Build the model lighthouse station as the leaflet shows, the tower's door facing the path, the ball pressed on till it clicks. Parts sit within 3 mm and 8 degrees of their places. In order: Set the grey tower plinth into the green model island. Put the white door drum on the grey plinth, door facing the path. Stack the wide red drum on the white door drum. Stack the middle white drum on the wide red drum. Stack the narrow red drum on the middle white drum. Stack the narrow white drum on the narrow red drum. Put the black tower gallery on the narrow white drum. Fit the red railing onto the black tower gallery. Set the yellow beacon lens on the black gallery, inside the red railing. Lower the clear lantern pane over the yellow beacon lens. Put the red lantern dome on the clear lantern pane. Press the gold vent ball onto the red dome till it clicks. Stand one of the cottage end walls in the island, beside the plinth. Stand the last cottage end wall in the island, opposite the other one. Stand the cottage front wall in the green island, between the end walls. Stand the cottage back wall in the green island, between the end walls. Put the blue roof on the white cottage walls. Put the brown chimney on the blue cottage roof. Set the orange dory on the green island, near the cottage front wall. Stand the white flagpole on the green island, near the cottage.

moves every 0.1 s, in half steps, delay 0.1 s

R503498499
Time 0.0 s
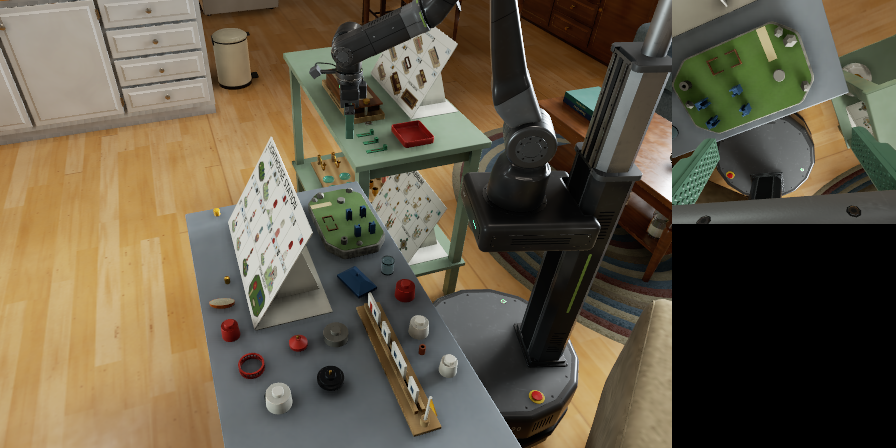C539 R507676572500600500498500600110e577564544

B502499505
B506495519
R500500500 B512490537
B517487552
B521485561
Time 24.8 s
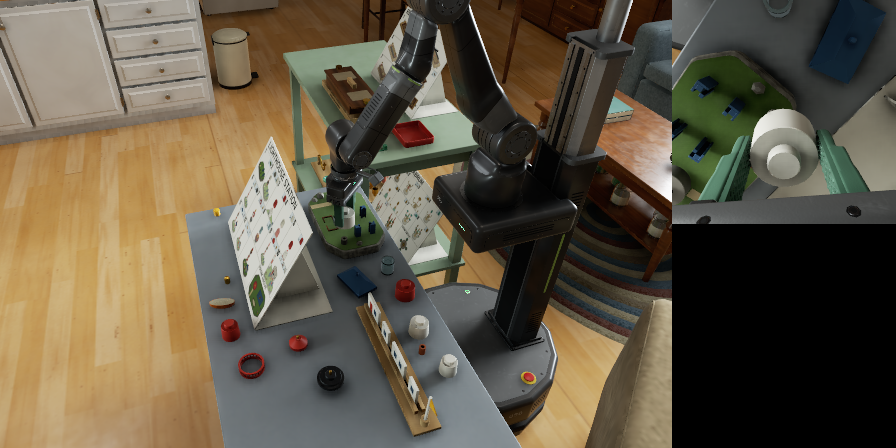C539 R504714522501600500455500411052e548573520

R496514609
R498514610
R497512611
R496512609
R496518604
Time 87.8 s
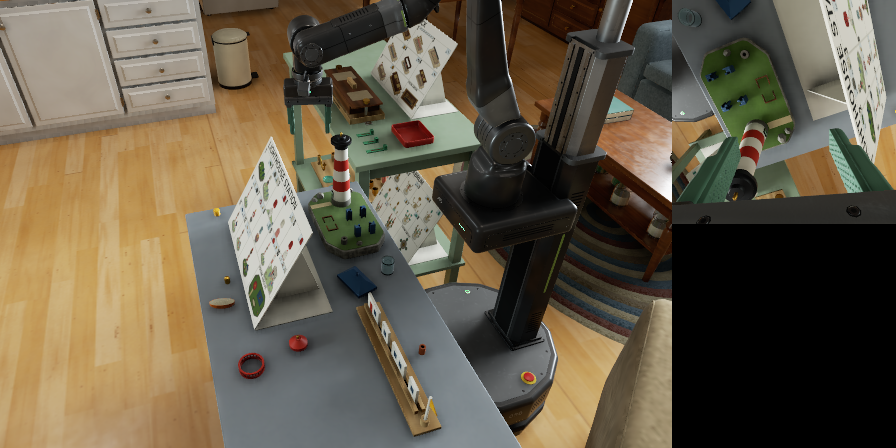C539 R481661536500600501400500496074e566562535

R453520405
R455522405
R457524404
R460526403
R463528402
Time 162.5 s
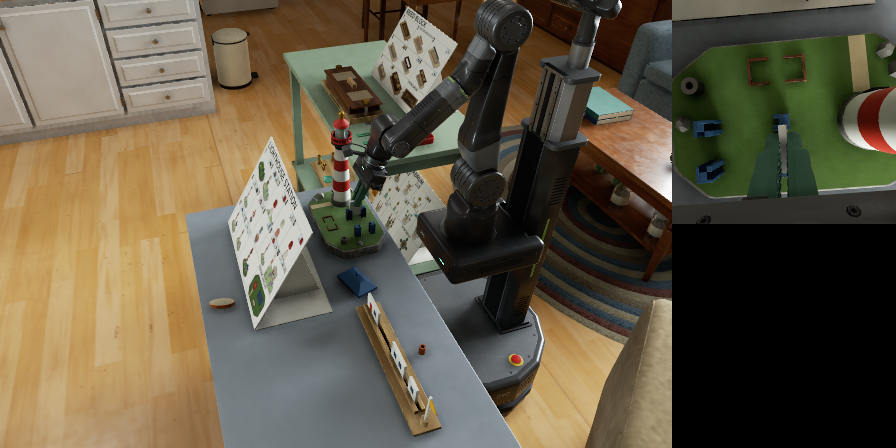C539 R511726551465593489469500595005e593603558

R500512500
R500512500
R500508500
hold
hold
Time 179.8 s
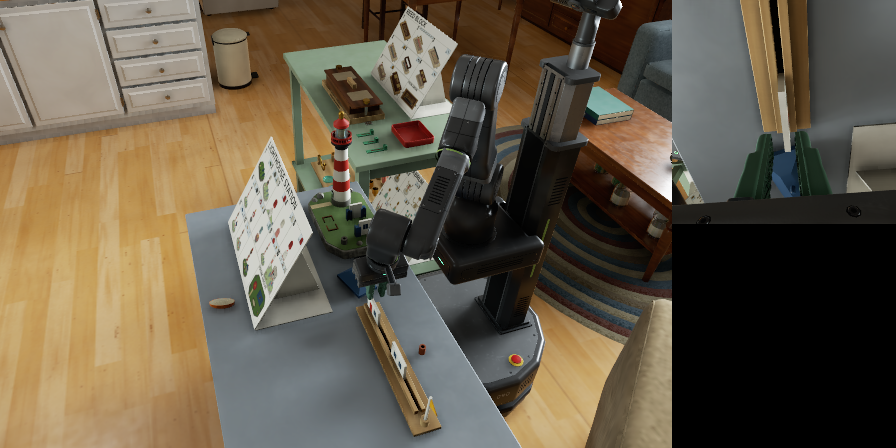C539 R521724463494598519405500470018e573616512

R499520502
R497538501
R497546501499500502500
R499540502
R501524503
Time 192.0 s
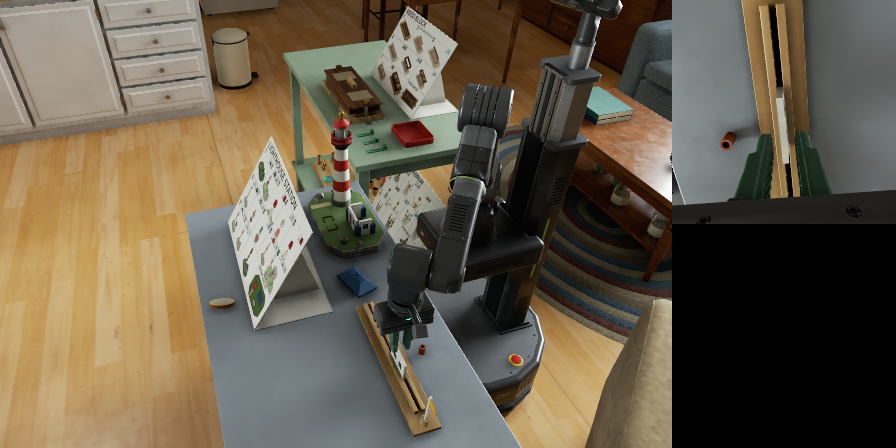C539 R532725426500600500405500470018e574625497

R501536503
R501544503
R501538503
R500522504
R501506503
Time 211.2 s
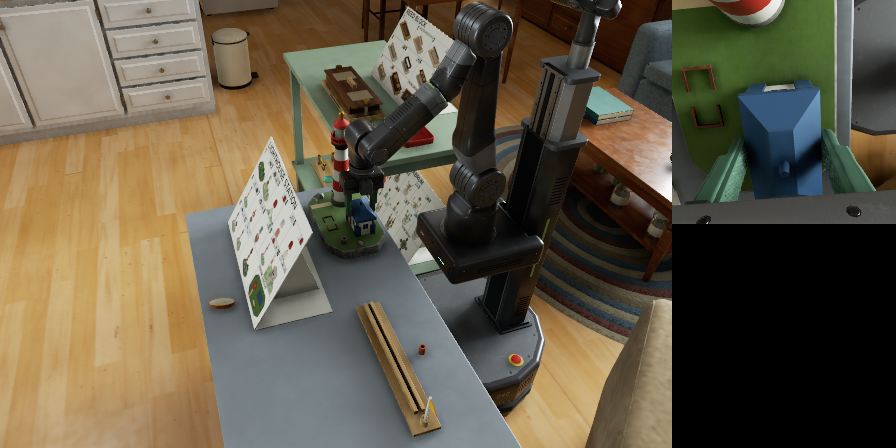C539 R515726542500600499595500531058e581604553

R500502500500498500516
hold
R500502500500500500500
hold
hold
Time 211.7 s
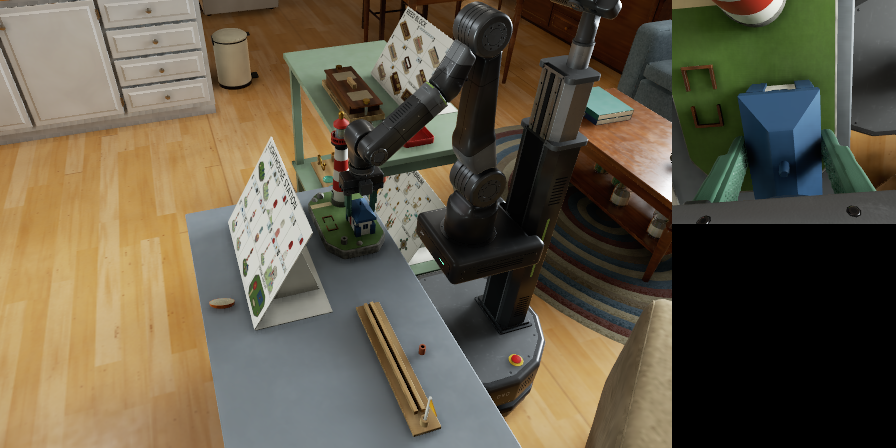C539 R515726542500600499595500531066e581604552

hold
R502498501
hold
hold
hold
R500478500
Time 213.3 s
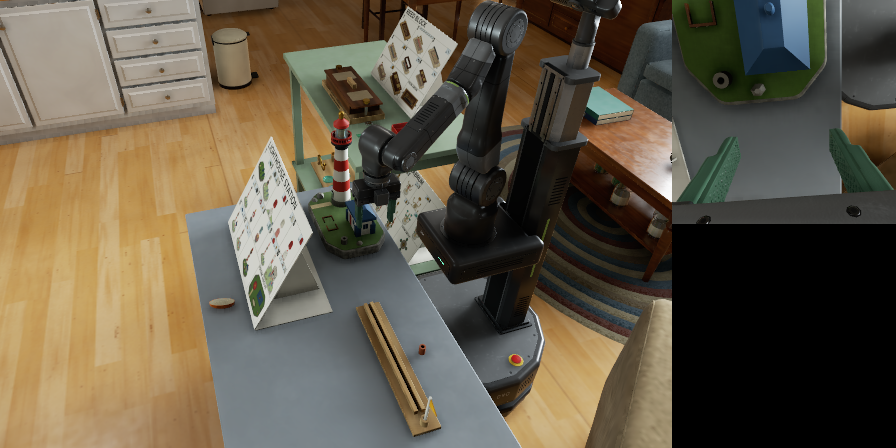C539 R524716515500600500595500530074e589603553

R532522392498500499460
R533522390498502499466
R533520390
R531520389
R530520391
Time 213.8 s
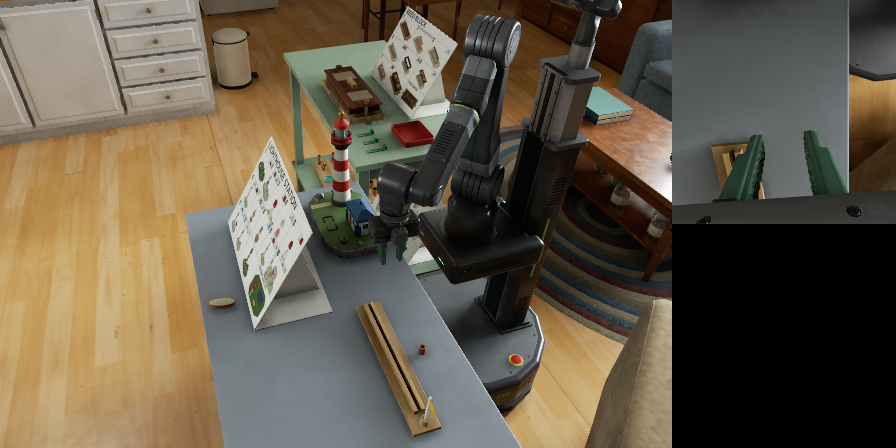C539 R532722486500600501596500529029e583605539

R532520392
R532520392
R532520392498502499500
R532520392
R532522396
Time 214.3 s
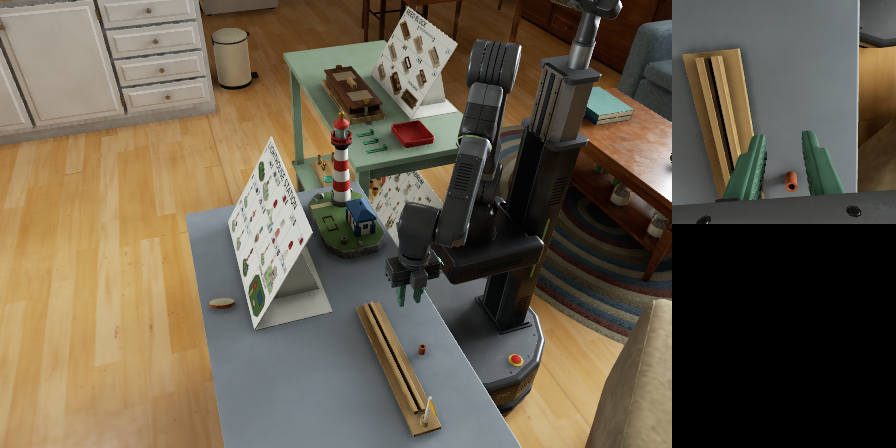C539 R541727456500600501596500529029e581611520

R531524405
R522528431
R512528460
R507516483
hold
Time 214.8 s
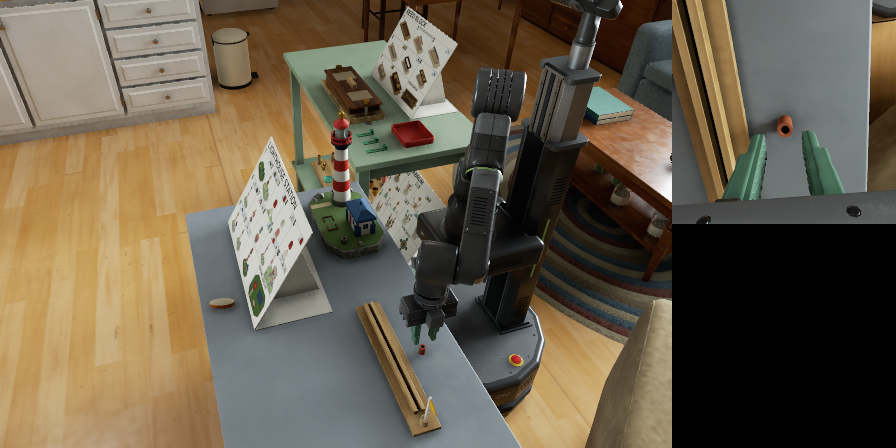C539 R547734437500600500596500529029e581619503

R500498500
hold
R499502502
R500518506
R499536508
R500542506499502502500
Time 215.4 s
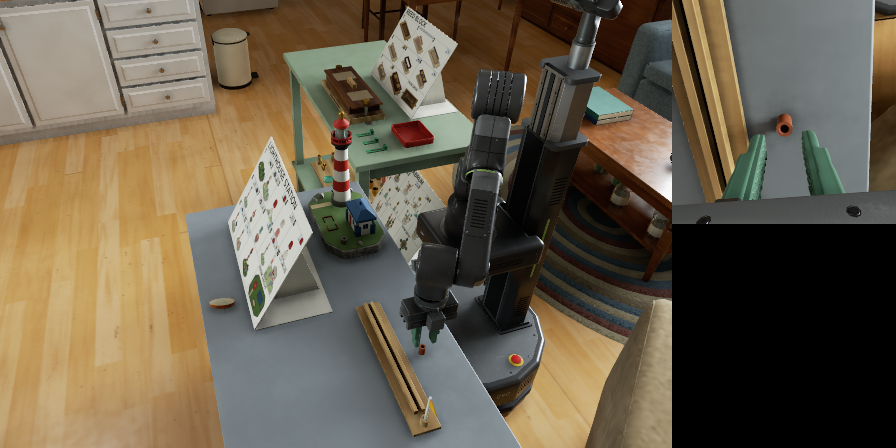C539 R547736437500600500596500529029e581620502

R500538504
R501522503
R499508502
hold
hold
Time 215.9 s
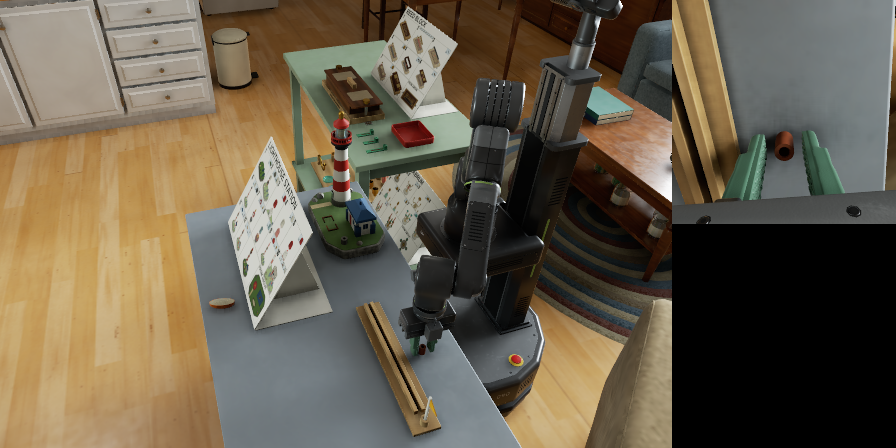C539 R546744438499600500596501528029e580623498

hold
R501498503
hold
R500498504
hold
R501498503
hold
hold
R499498502500500500481
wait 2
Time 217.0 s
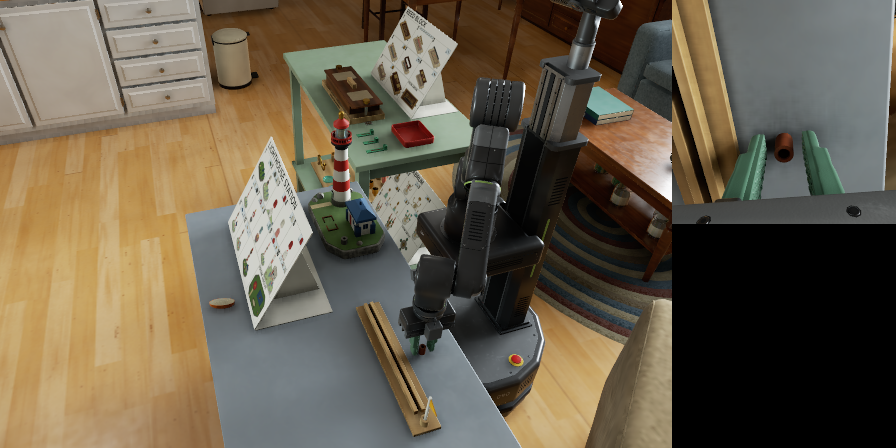C539 R546744438499600500596501528029e580622499

hold
hold
hold
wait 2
R500478506
R497458518
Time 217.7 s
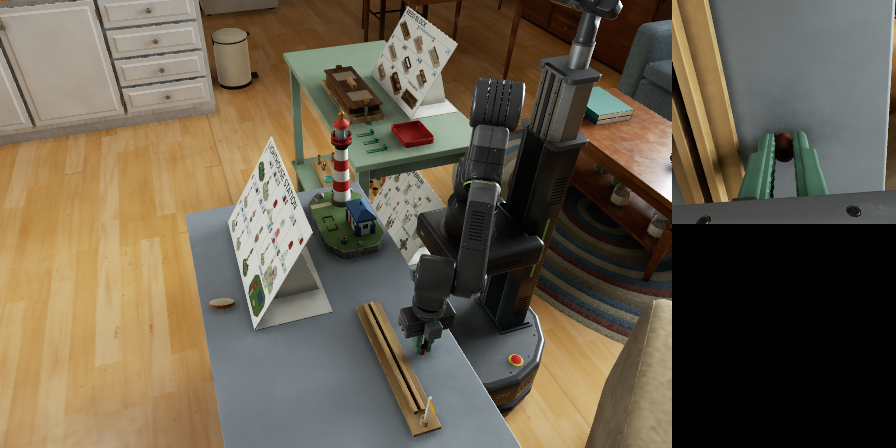C539 R546743438499600500596501528014e580622499

R489448547
R481450577500498500500
R475456596
R472464605
R469470606
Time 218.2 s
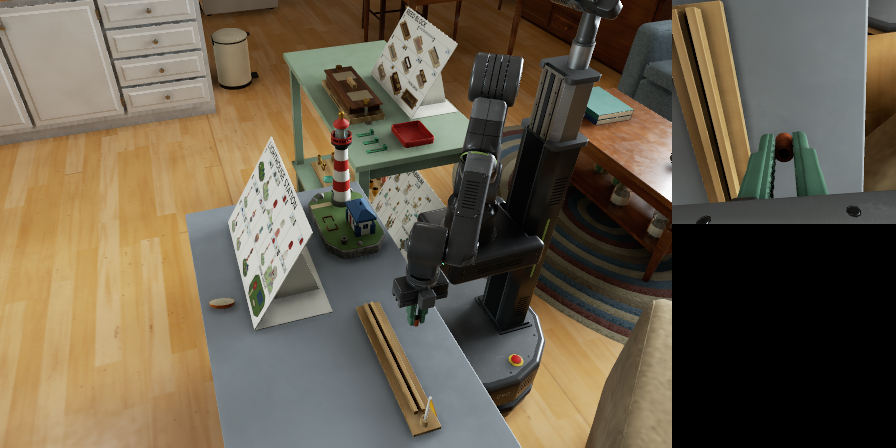C539 R543732453499600499596501529014e581614514

R468470608
R468470608503498499500
R466468607
R465466605
R465466605
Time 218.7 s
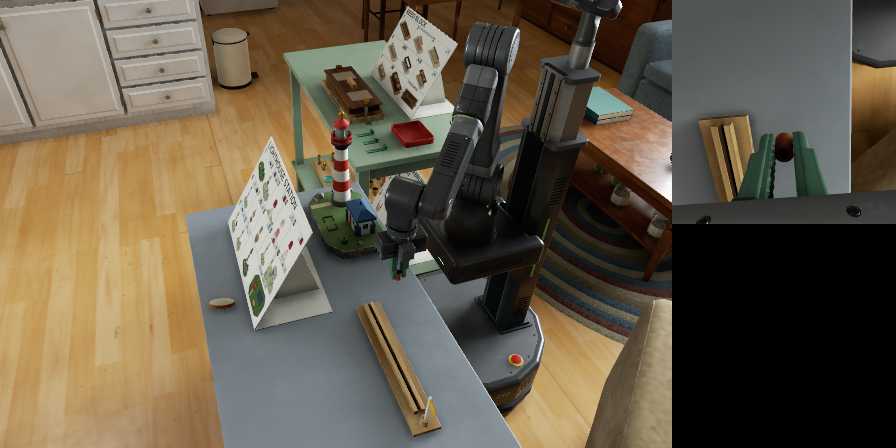C539 R534724481500600499596500529014e582606534

R465466605
R465466607502498501500
R466468607
R466470607
R466472607
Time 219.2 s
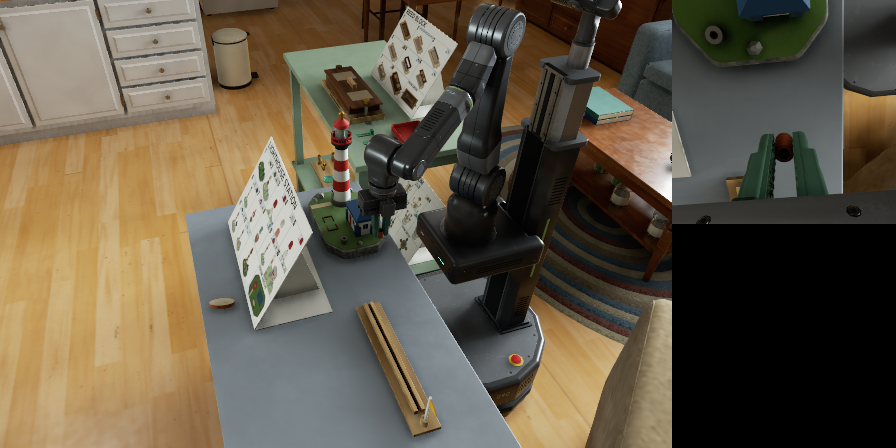C539 R525715509500600499595500530014e589603551

R466476607502498501500
R468482604
R471492596
R477506571
R487516542
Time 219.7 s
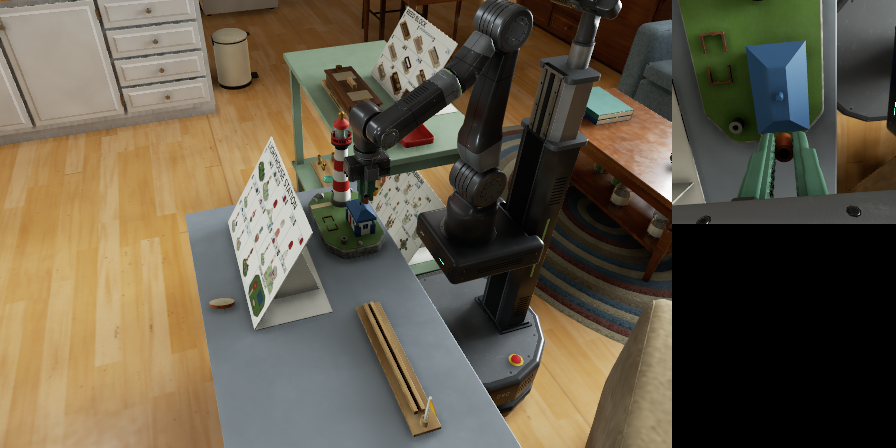C539 R517710537500600499595500531014e593603557

R492514518
hold
hold
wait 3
R501500498
hold
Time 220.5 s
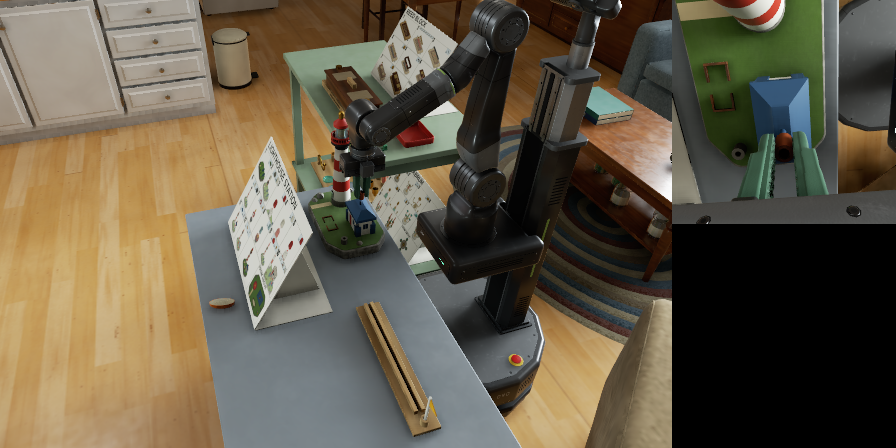C539 R515712543500600500595500531014e591603557

R500502500
hold
R500500500
R500500500
R500508500
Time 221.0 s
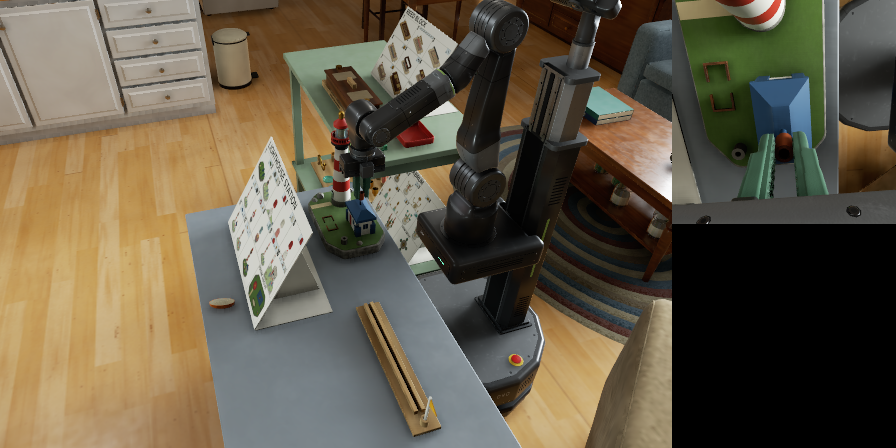C539 R515713542500600500595500531014e591603557

R499516502
R499516502
R500512500
R500512500
R500512500
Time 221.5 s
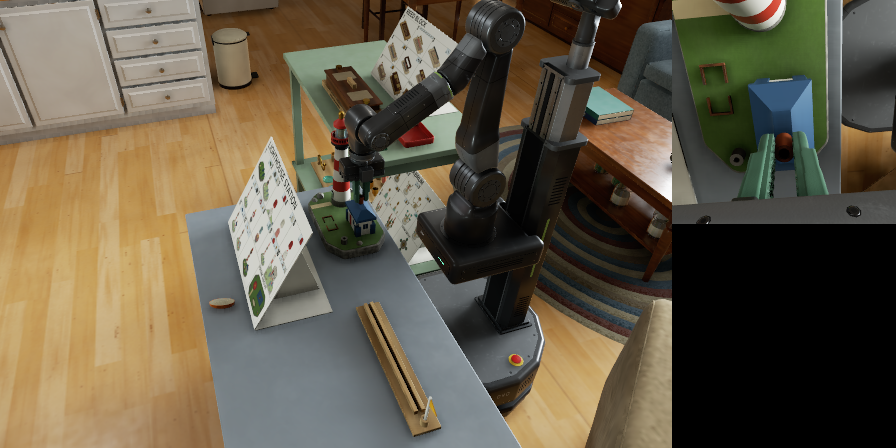C539 R515716542500600500595500531014e589603556

hold
hold
R500502500500500500515
hold
hold
hold
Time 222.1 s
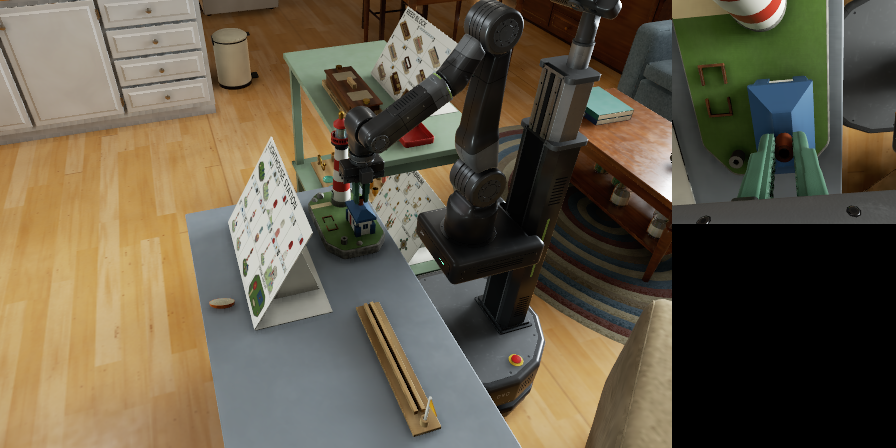C539 R515717542500600500595500531024e588603555

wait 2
R500498500
R500490500e502490501
R502480501e502480501
R502470501e500468500
R500462500e500462500
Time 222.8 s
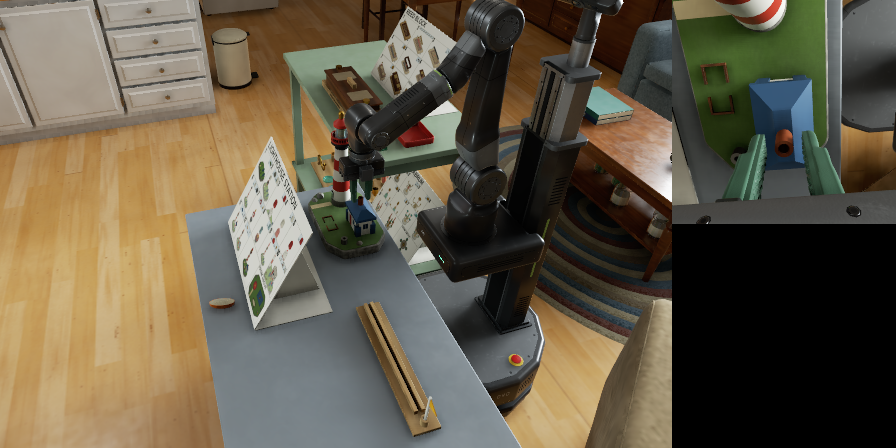C539 R515714543500600500595500531029e588601555

R500454500e504458502
R500450500e507458503
R500454500e504458502
R500458500e500458500
R500460500e500458500
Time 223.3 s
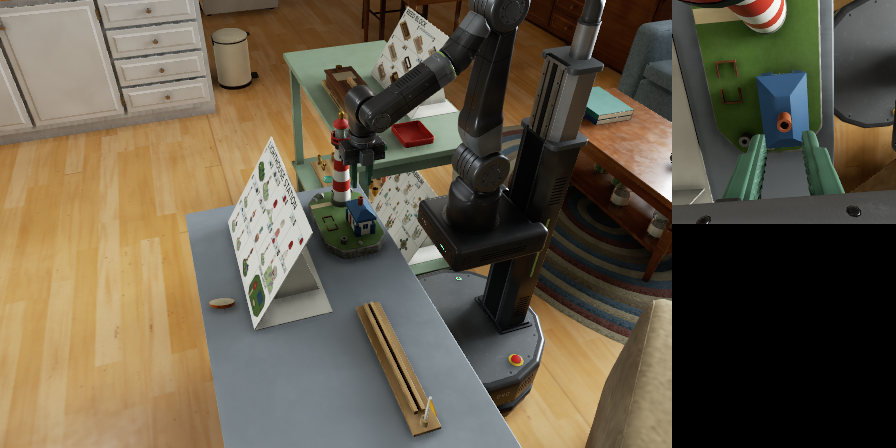C539 R515702542500600500595500531029e588590556

R502458501e502458501
R502456501e502458501
R500458500e500458500
R500458500e500458500
R500460500e500458500
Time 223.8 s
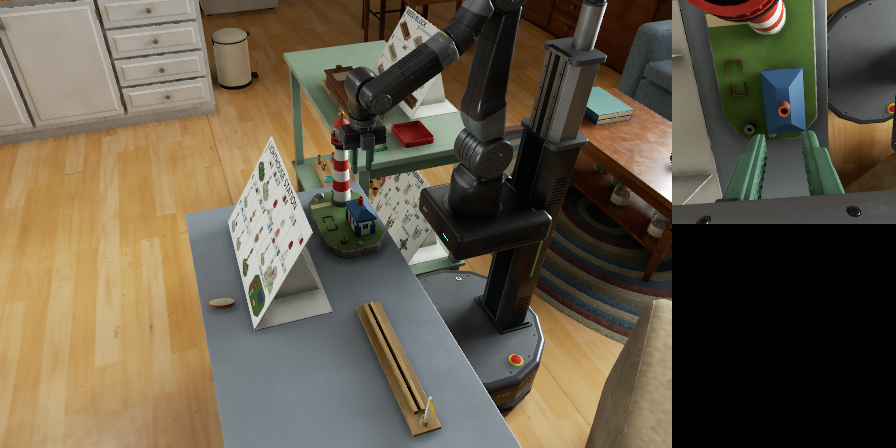C539 R515691543500600500595500531029e589579556

R500458500e502458501
R500460500e500460500
R500462500e500460500
R502460501e500460500
R502458501e502458501
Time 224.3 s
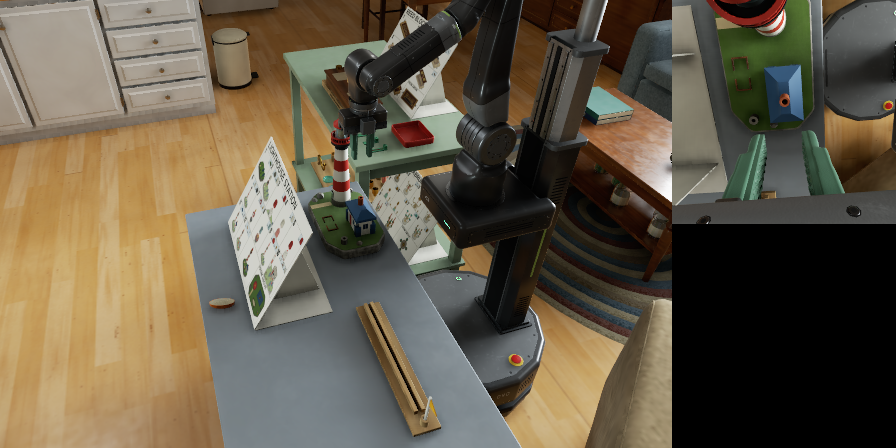C539 R515680543500600500595500531029e588568556

R500458500e500458500
R500462500e498458499
R500460500e500458500
R500458500e502458501
R500458500e502460501
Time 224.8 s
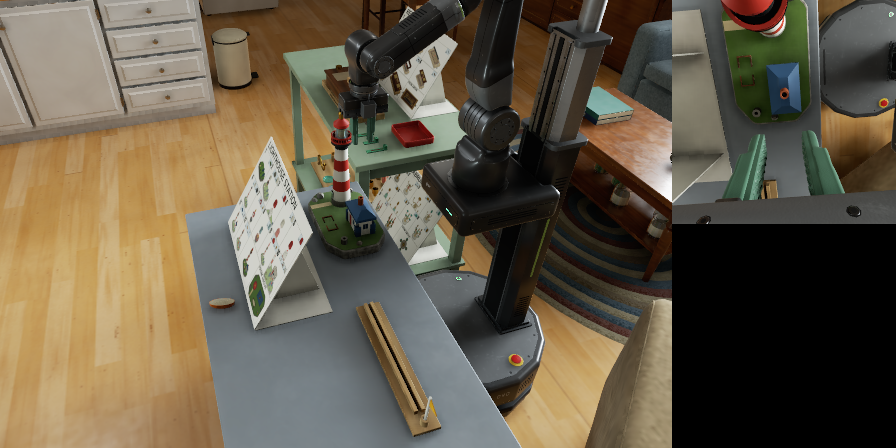C539 R515669543500600500595500531029e588557556

R502462501e500460500
R502464501e498460499
R500472500e493460497
R500482500e493472497
R500492500e498486499
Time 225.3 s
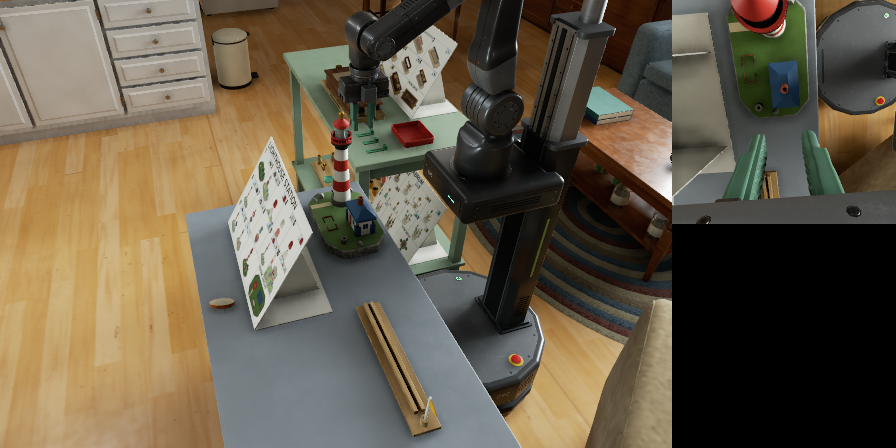C539 R515660543500600500595500531029e588547555

hold
hold
R488492488500500500540
R469490476500500500540
R446498458498500499540
R430510445498502499540
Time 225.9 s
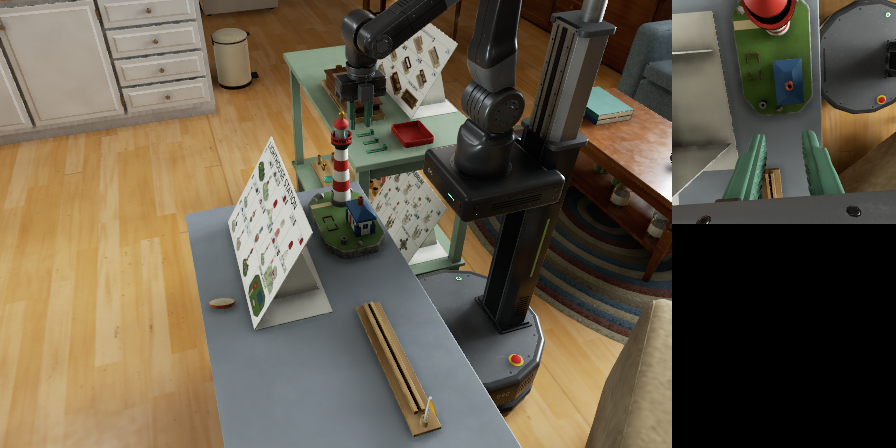C539 R511659540500600500595500531035e585545554

R418518436498502499500
R415522434496504500500
R413524434496506500500
R413522434496506500500
R415520432494504500500
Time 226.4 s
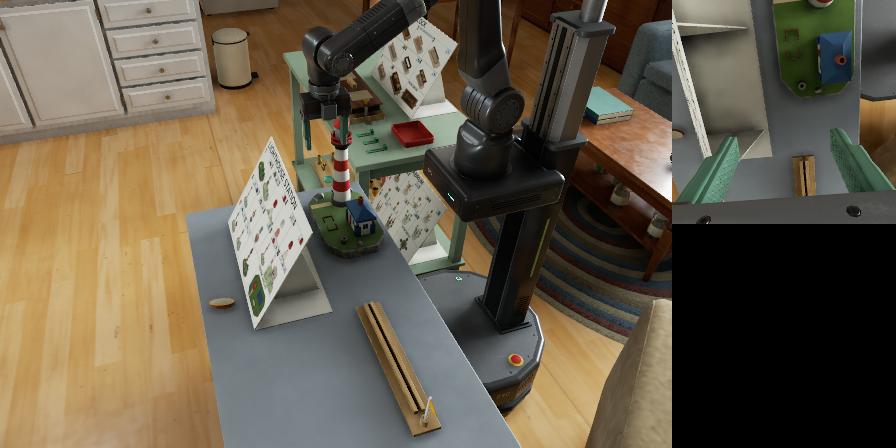C539 R490663524501600498596500528075e563551543

R415520432494504500500
R415520432496506500500
R415520432496506500500
R419526434494504500500
R423538436494504500500
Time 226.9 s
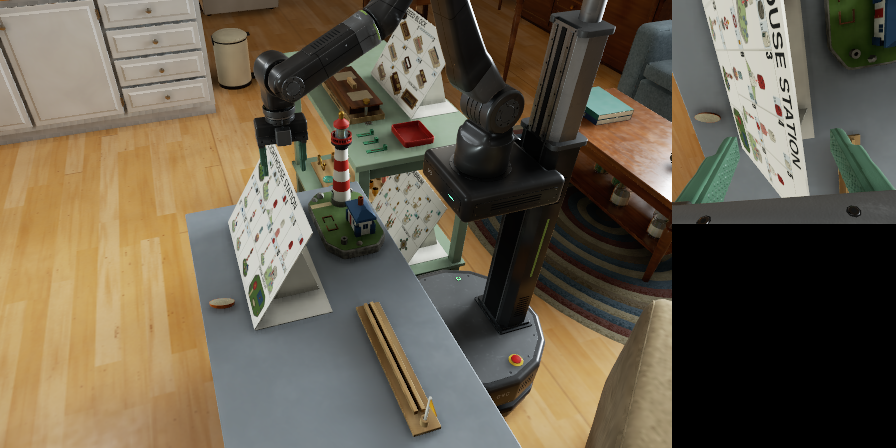C539 R467669505502600494597500523075e542563531

R424548438496506500500
R428556440495506502500
R432564444493506501500
R437570448494506500500
R440576451496506500500
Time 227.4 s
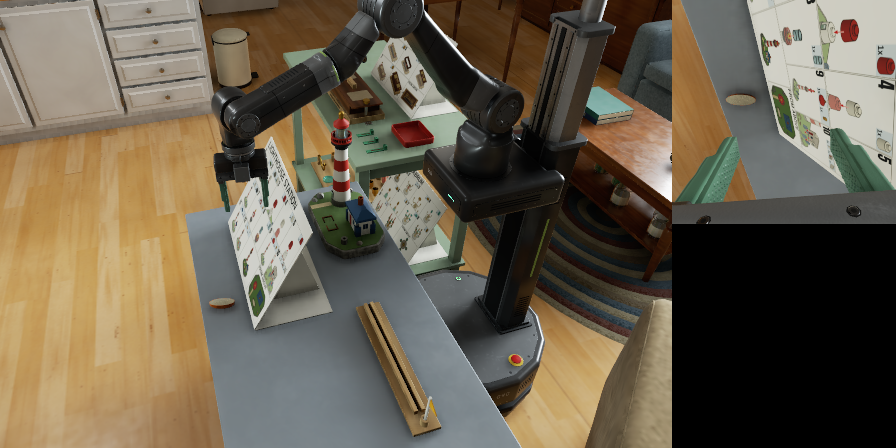C539 R446683488502599489598500519075e524583520

R446582454496504500500
R452588459493504501500
R460594466493506501500
R469600476495506502500
R475604481496504500500
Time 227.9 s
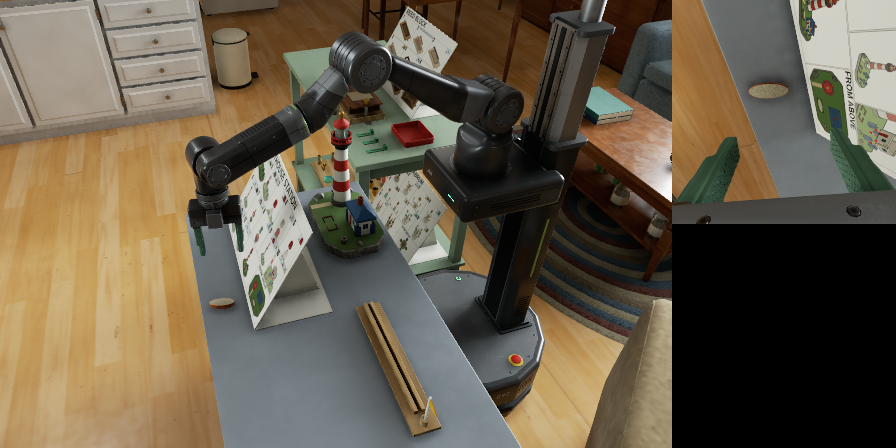C539 R432706476503599485599500514075e510608511

R484602487494504500500
R489596491496506500500
R495574496497504503500
R501552498497502501500
R502524501
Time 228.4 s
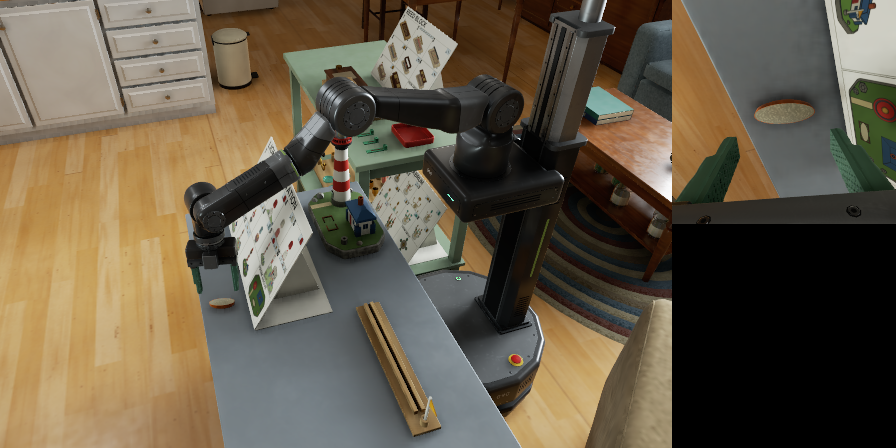C539 R427732473502598481600500510075e504629508

hold
hold
R501498503
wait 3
R503496503
hold
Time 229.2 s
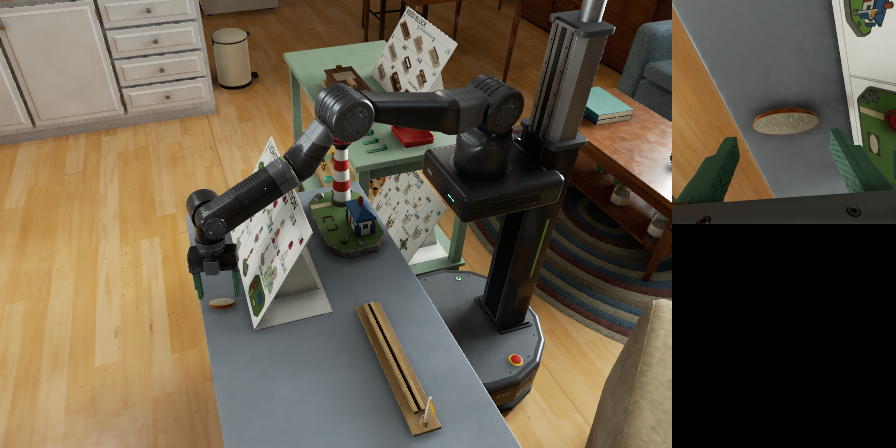C539 R427736473502598481600500509075e503631508

hold
hold
R503514503
R505530504497500501500
R505538504
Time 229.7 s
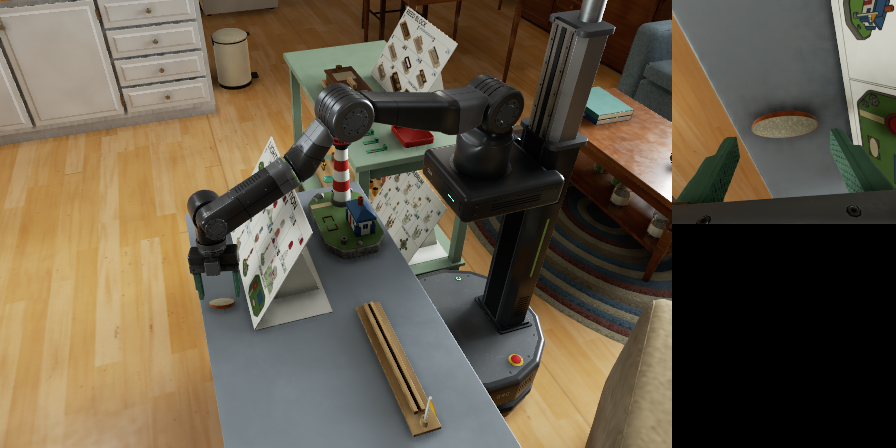C539 R428738473502598480600500509075e503631508

R503532503
R501518503
hold
R502498501
hold
hold
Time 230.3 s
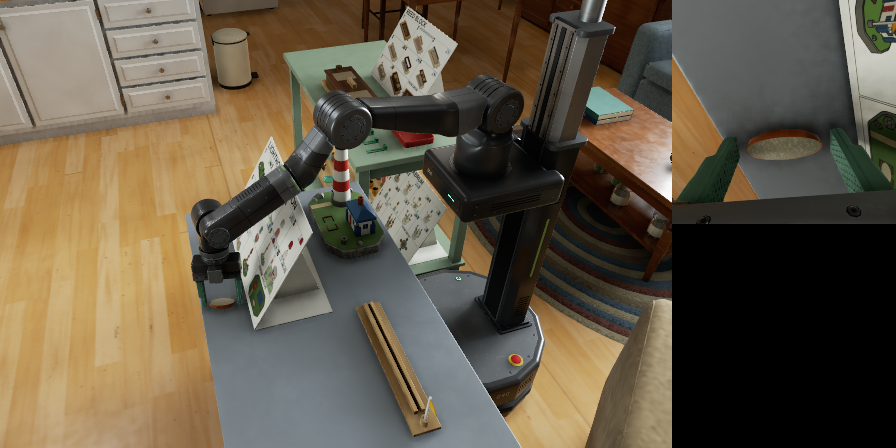C539 R428743473502598480600500509075e503636508

hold
R502498501500500500481
hold
hold
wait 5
R501478503500494500500
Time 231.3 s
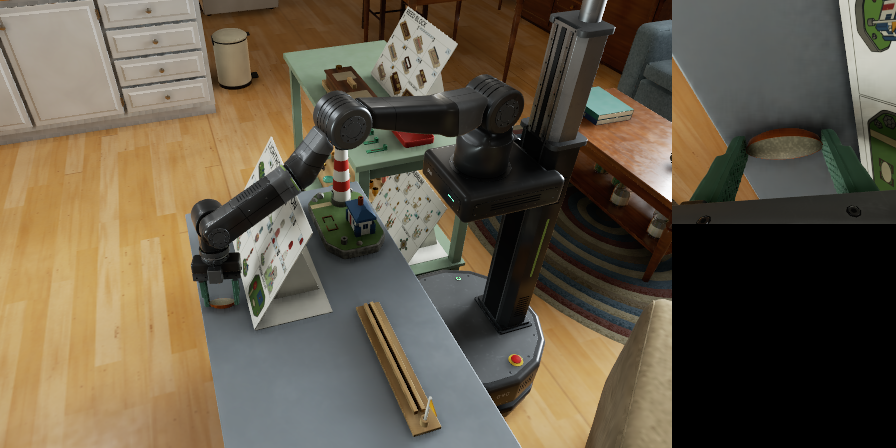C539 R428743473502598480600500509061e503636508

R503454503500488500500
R505426504500478500500
R508406508500470500500
R510392513500464500500
R513390521500462500500
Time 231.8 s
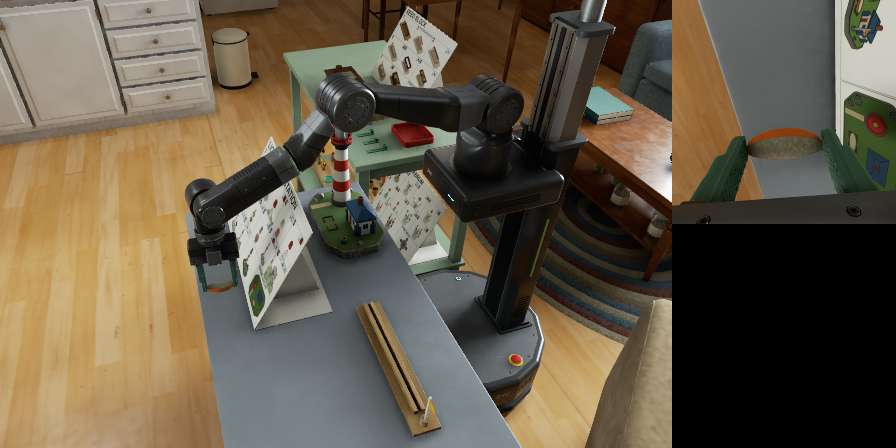C539 R429726474505598480596501528061e504626510

R518394529500462500500
R525398539501464498500
R533406551501464498500
R539416562500462500500
R547426569500462500500
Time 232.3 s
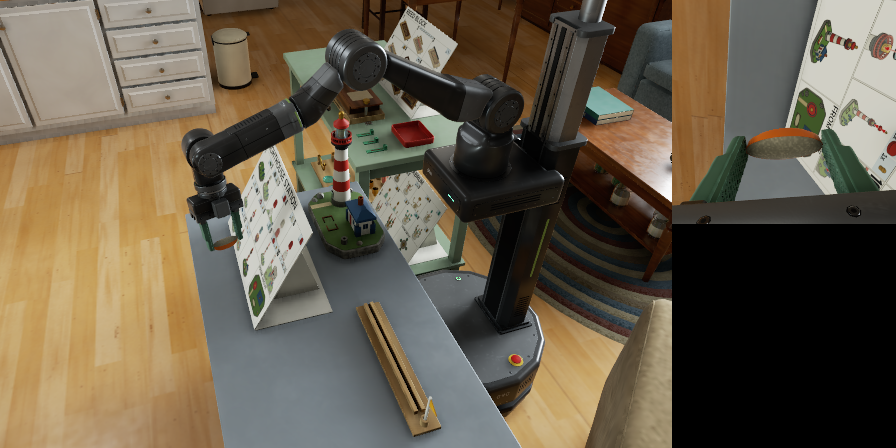C539 R435700484511598483581501559061e509605516

R552430573501462498500
R554430572503462499500
R556430569502462501500
R560428564500462500500
R564428561501462498500
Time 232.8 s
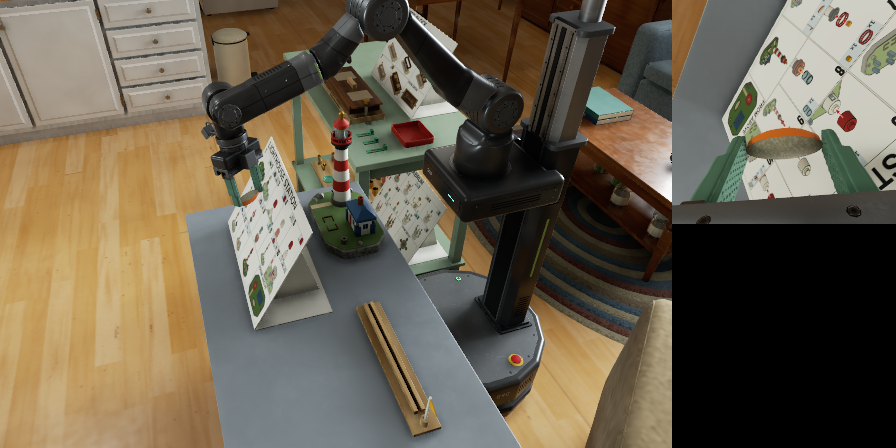C539 R449681503516598488555501583061e520584526

R569436563501462498500
R576450568502462501500
R580464572502462501500
R582478573501462498500
R579492572501464498500
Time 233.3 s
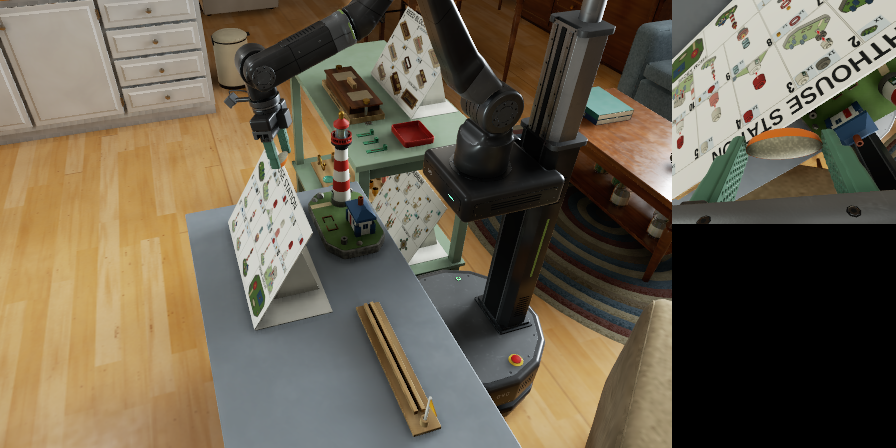C539 R468668520519598495523501597061e536566536

R574502567500466500500
R564518559502470501500
R555538551502472501500
R545560543501470498500
R541576537501466498500
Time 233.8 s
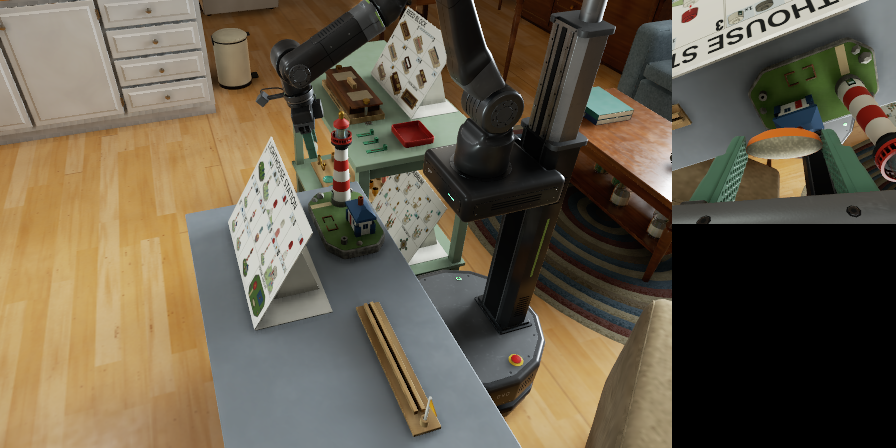C539 R486673536519598501493501600061e547558542

R533592531502466501500
R527600524501470503500
R519606517499482502500
R514606512
R512606512
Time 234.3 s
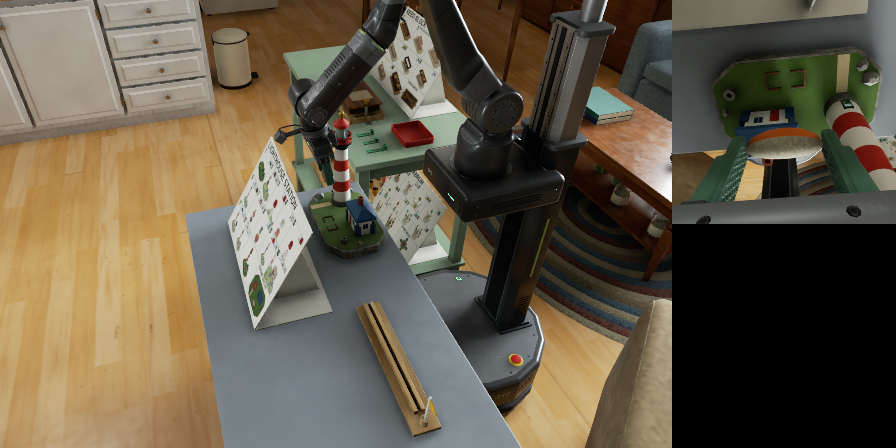C539 R492699543519598505469501595061e537565540

R510606508500500500500
R507604505
R504596502
R504574502
R504550502
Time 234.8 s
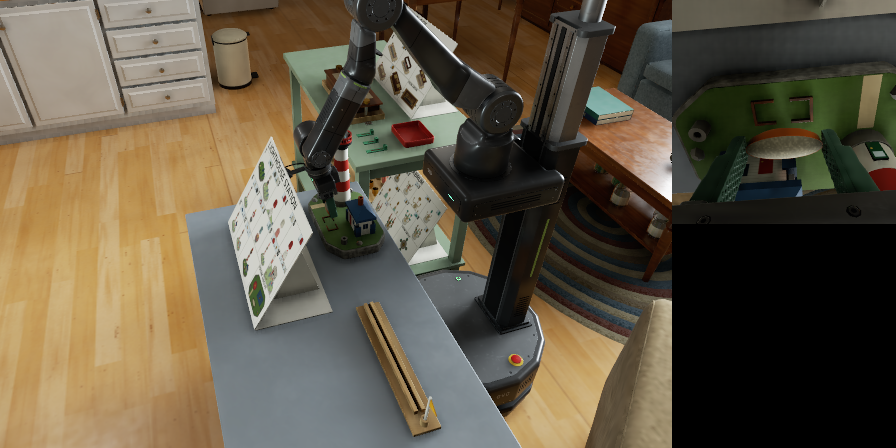C539 R494727544520598506469501595061e518582535

R502524501
R502506501
hold
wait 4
R501498498
hold
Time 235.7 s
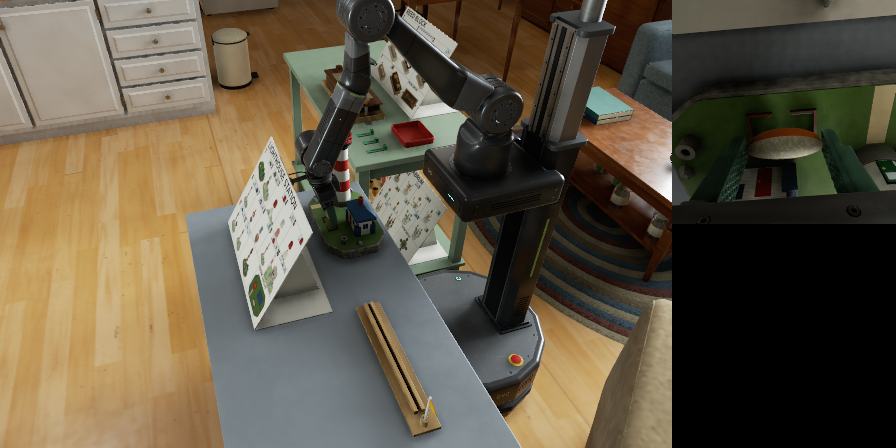C539 R494732545519598505469501595061e514587534

hold
hold
R500506500
R500514500502500501500
R500516500
R500514500
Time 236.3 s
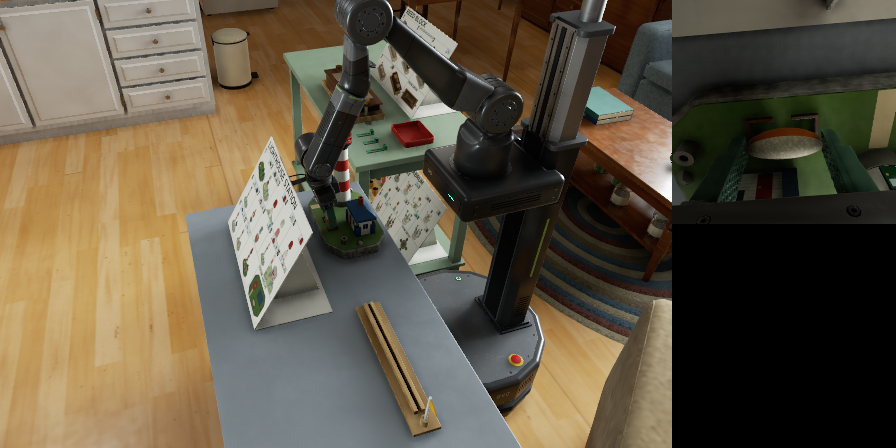C539 R494734544519598506469500595061e513589533

R502510501
R502508501
R502506501
hold
R502502501
